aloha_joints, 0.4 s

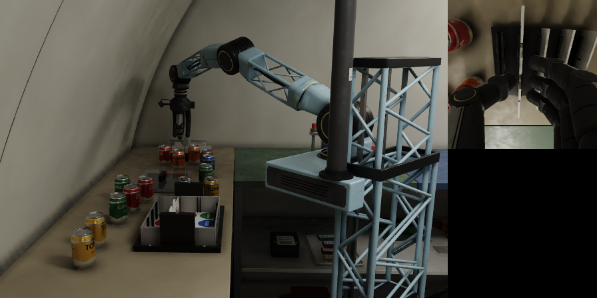R joints -6 62 -22 47 20 72 32, 979 -34 970, 4 -1 -100, 73 -68 3, 16, tips 0 -21 176, 30 18 178, 0 19 178, -30 19 178. Torso joints 495. Base. Camera -754 1198 1362, 74 -64 -22, -65 -76 0
[-0.111, 1.084, -0.390, 0.813, 0.355, 1.256, 0.567, 0.11, 0.000, -0.021, 0.176, 0.030, 0.018, 0.178, 0.000, 0.019, 0.178, -0.030, 0.019, 0.178, 0.495, 0.000, 0.000, 0.000]

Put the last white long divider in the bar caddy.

[-0.111, 1.129, -0.383, 0.795, 0.353, 1.247, 0.576, 0.08, 0.000, -0.018, 0.176, 0.030, 0.016, 0.178, 0.000, 0.016, 0.178, -0.030, 0.016, 0.178, 0.495, 0.000, 0.000, 0.000]
